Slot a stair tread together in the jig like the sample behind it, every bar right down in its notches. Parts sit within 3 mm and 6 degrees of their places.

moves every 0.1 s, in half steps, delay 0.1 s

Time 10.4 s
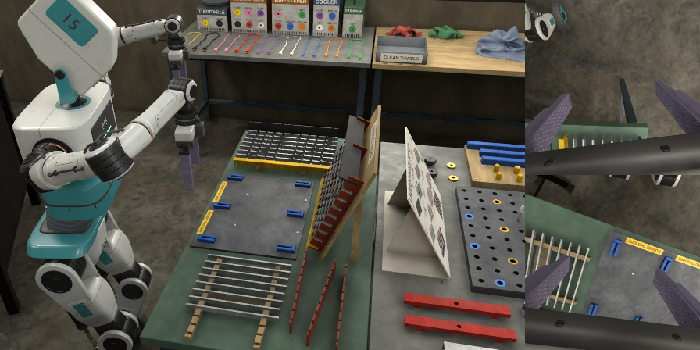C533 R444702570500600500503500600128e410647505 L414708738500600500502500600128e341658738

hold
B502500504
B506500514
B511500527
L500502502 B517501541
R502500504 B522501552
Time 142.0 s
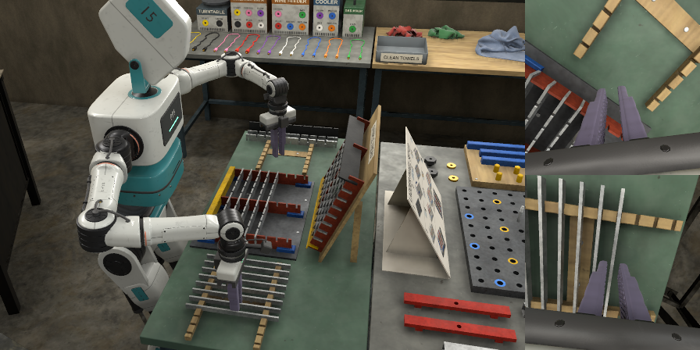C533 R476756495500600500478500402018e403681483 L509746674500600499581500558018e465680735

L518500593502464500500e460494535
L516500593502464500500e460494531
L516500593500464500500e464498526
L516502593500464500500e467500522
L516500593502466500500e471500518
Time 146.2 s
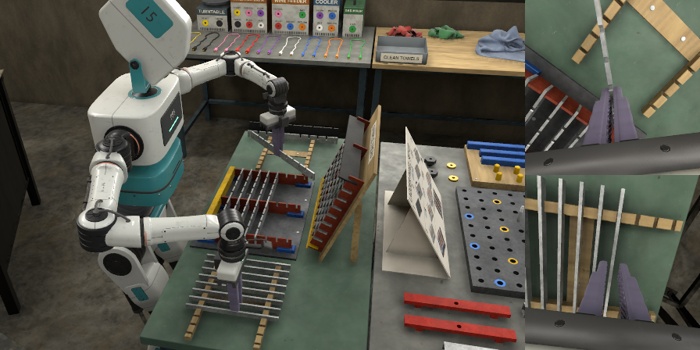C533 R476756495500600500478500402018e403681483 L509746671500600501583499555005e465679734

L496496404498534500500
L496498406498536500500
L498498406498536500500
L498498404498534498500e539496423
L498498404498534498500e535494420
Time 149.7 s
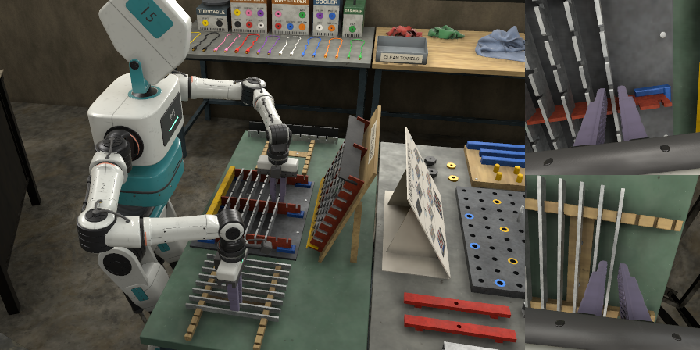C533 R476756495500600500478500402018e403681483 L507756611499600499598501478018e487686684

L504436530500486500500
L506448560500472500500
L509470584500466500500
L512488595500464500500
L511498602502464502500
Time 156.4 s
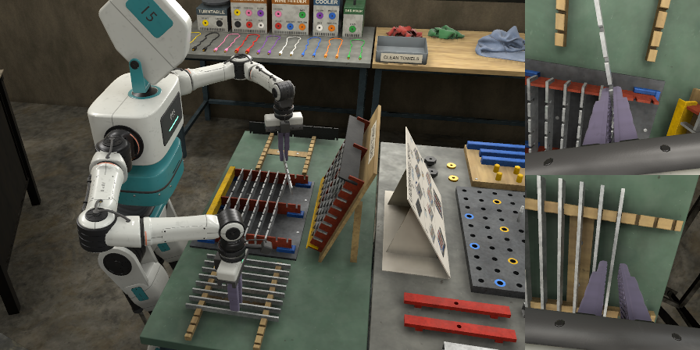C533 R477756495500600500478500402018e403681483 L514742652500600501600500502005e479678716

L502498414500534498500
L502498412500528498500
L502498404498514500500
L503500398498504500500
L503512398
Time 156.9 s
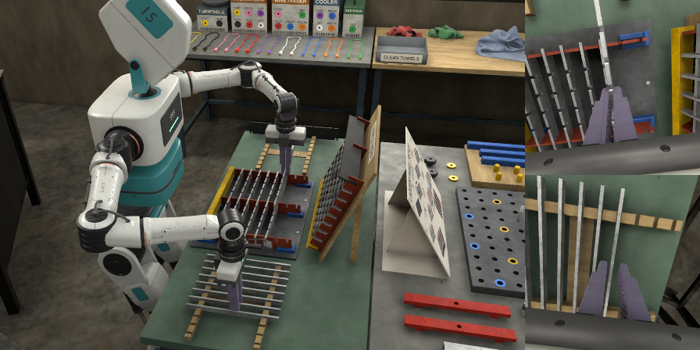C533 R476756495500600500478500402018e403681483 L515742627500600501598500479005e487678693

L502522408e509506415
L502532438e502508444
L502534470
L501522492
hold
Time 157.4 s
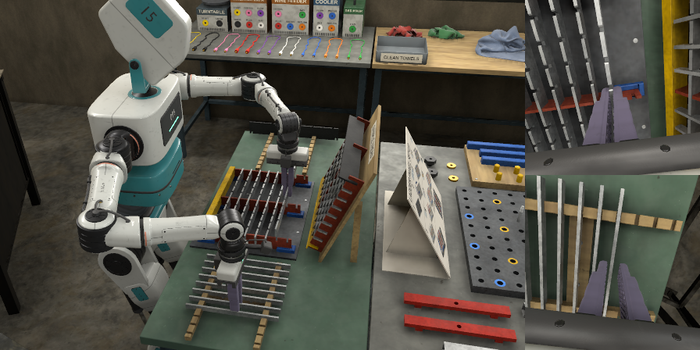C533 R477756495500600500478500402018e403681483 L515750609500600501598500479005e488681679

hold
hold
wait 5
L500500500498500502500
L498504500496500502500
L498508500
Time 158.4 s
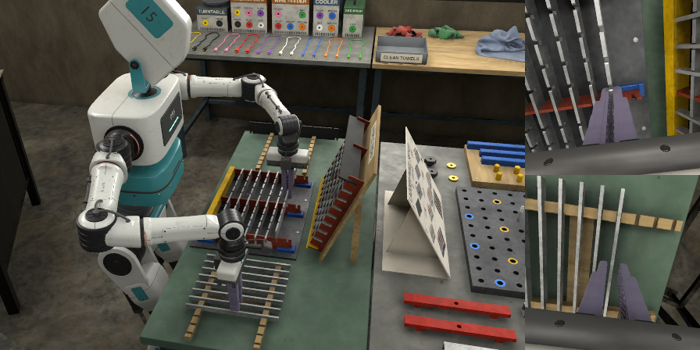C533 R476756495500600500478500402018e403681483 L515750610500600500598500479005e488682680

L500512500
L500516500
L500516500
L500514500
L500514500
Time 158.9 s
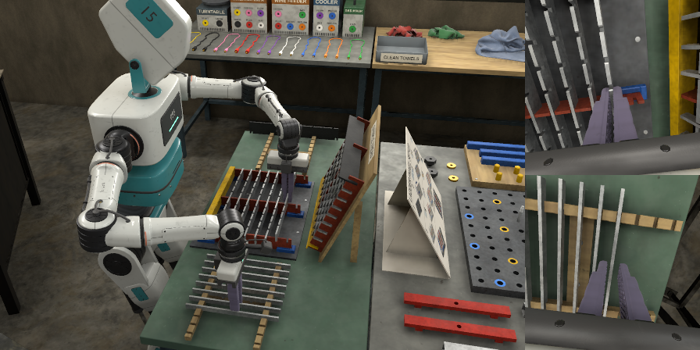C533 R477756495500600500478500402018e403681483 L515754610499600499598500479005e488684680

L500518500
L500522500
L500512500
hold
hold
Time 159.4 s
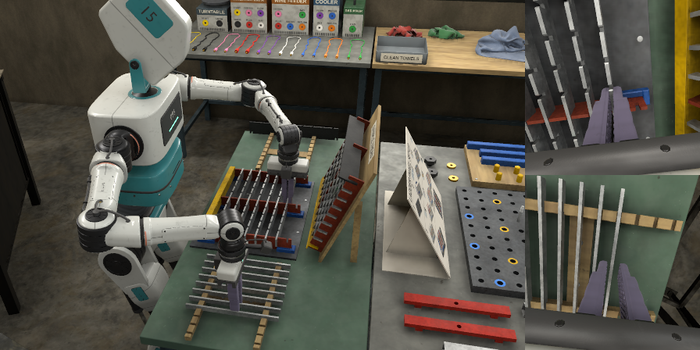C533 R476756495500600500478500402018e403681483 L515759609499600499598500479005e487686679

L500502502500500500513
hold
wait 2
L500502500
hold
L500482498
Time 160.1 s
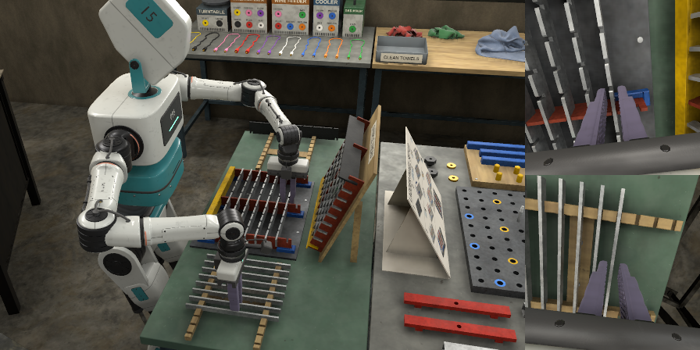C533 R476756495500600500478500402018e403681483 L515759610500600499598500479018e487687680

L500454500
L501434514500492500500
L503432540500478500500
L507446570500470500500e498468564
L508472594500466502500e489480585
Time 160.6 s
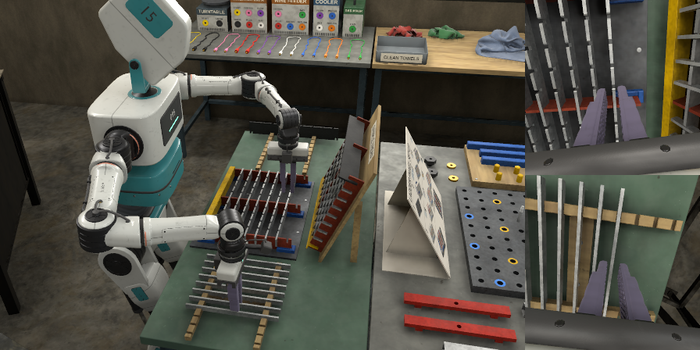C533 R476756495500600500478500402018e403681483 L516744618500600499600500492018e487679688

L509492606500464502500e484496593
L509498610500464502500e476500592
L509500610502464500500
L509500610502464500500
L509500610500464502500
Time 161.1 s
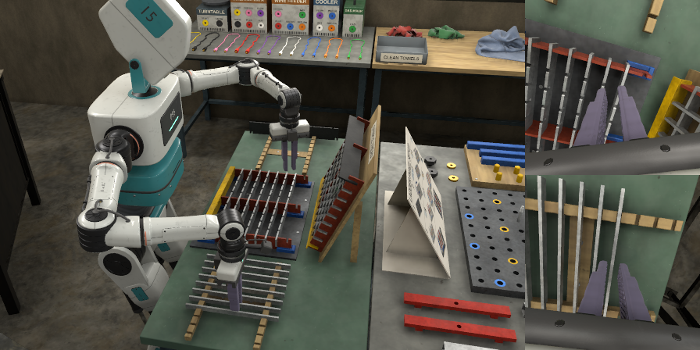C533 R476756495500600500478500402018e403680483 L518743648501600499596500527018e480679713

L511500610500464502500
L511500608502464500500e458496567
L509500608502464500500e456494561
L509500610502464500500e455496555
L511500610502464500500
